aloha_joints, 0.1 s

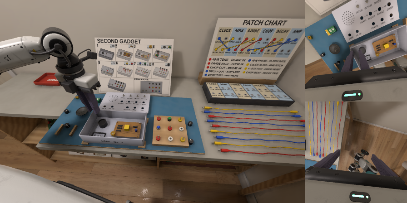R joints 164 79 -128 117 -62 115 -70, 300 -386 254, 0 0 -100, -94 -33 0, 128. L joints 99 76 -91 117 -85 95 -141, 382 355 96, 0 0 -100, -3 -100 0, 21. Torso joints 305. Base. Camera 148 24 457, 68 21 -70, 30 -95 0
[1.726, 1.323, -1.594, 2.035, -1.475, 1.665, -2.459, 0.16, 2.854, 1.382, -2.232, 2.038, -1.090, 2.011, -1.215, 1.00, 0.305, 0.000, 0.000, 0.000]

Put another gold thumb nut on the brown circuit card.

[1.781, 1.347, -1.666, 1.896, -1.488, 1.657, -2.240, 0.16, 2.854, 1.383, -2.232, 2.039, -1.091, 2.011, -1.215, 1.00, 0.305, 0.000, 0.000, 0.000]
